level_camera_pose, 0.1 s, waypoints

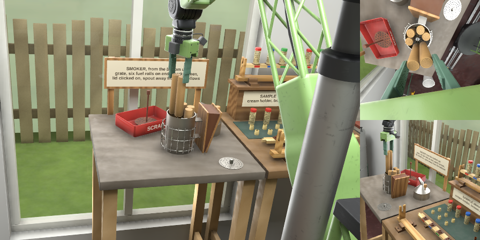R 31 411 1335, 0 100 0, 71 0 -70, 56. Base. Camera 681, 3 39 92, 100 -9 0
R508603584500600500571500430056 B500500500

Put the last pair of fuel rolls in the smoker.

R508607584500600500570500429053
